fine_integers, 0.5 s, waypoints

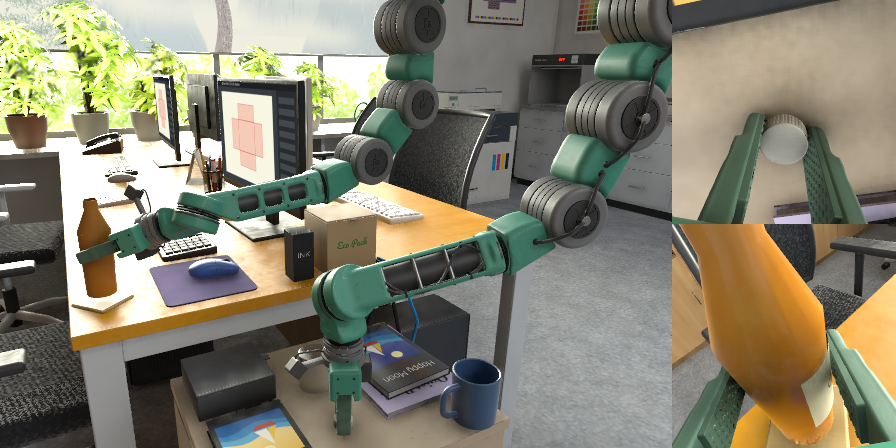R 628 -484 853, 60 -71 -36, -77 -64 0, 58. L 407 -1 621, 0 0 -100, -63 -78 0, 31. Base. Camera 889 515 1193, -64 -71 -29, -74 67 0
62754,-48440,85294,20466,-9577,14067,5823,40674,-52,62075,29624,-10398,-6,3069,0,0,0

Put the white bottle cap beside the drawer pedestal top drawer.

62774,-48390,84355,20522,-9555,13961,4870,40703,-67,62083,29624,-10398,-3,0,-11,-2,1
